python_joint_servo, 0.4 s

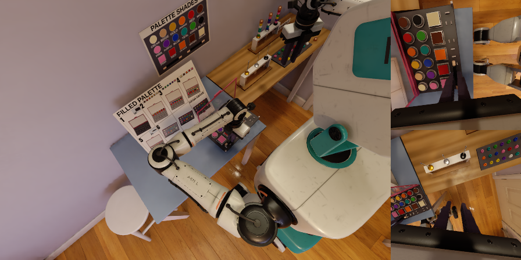R joints 119 67 -98 108 -73 104 -114, 400 -340 231, 0 0 -100, -41 -91 0, 30. L joints 85 21 -92 116 84 -89 12, 338 34 48, 0 1 -100, -99 -11 0, 9. Torso joints 279. Base. Camera 115 289 857, 41 -16 -90, -60 -79 -13
right.servo_j([2.085, 1.173, -1.715, 1.879, -1.274, 1.823, -1.983])
right.gripper.move(0.030)
left.servo_j([1.483, 0.359, -1.611, 2.022, 1.466, -1.556, 0.208])
left.gripper.move(0.009)
torso.move(0.279)
base.move(0.000, 0.000, 0.000)

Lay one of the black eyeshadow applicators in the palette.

left.servo_j([1.471, 0.344, -1.617, 2.016, 1.451, -1.546, 0.218])
left.gripper.move(0.006)
